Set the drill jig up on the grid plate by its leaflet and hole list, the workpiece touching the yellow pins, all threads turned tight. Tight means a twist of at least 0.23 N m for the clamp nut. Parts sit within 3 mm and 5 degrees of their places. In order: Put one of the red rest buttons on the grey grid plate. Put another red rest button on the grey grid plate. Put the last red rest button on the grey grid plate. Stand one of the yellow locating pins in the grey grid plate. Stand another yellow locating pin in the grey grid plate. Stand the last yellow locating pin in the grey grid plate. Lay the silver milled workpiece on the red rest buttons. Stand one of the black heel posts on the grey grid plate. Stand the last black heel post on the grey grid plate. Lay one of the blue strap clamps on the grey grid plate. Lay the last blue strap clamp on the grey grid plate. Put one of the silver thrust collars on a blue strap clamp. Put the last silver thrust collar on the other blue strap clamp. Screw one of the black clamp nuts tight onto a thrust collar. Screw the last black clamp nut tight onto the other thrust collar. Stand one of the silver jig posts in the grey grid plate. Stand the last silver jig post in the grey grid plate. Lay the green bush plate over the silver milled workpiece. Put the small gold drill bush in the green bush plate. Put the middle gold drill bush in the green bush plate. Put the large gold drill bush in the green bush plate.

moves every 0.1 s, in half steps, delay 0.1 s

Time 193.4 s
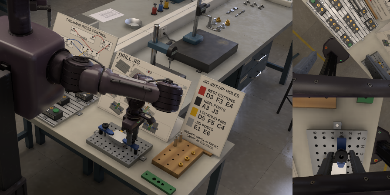C534 R510795607500600500467500406036e534692545 L398703680500600500599500514110e326633656

R499498499500392500500
R499498499500392500500
R499498499500392500500e502492510
R499498499500392500500
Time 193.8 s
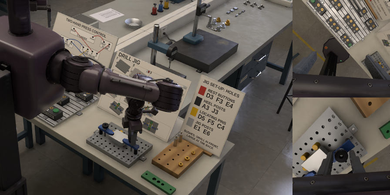C534 R510795607500600500538500408036e534692546 L398703680500600500599500514110e326633656

R499498499500392500500
R499500499500394500500
R499500499500394500500e502492510
R499498499500394500500
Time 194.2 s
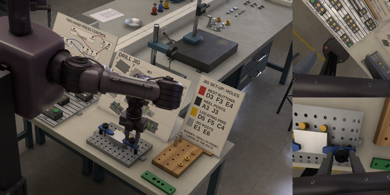C534 R510795607500600499597500476036e534690547 L398703680500600500599500514110e326633656

R499498499500392500500
R499498499500392500500
R499498499500392500500e502490510
R499500499500394500500
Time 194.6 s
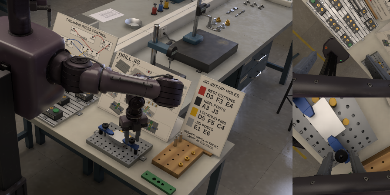C534 R510795607500600499589500546036e534689547 L398703680500600500599500514110e326633656

R499498499500394500500
R500498497500392500500
R499498499500400500482e500490511
R499500499500438500500
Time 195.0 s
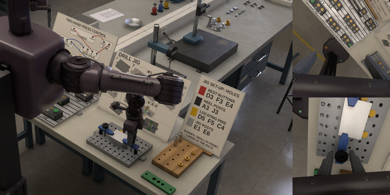C534 R510795607500600500526500596036e534687548 L398703680500600500599500514110e326633656

hold
hold
R499498499500500500500
hold
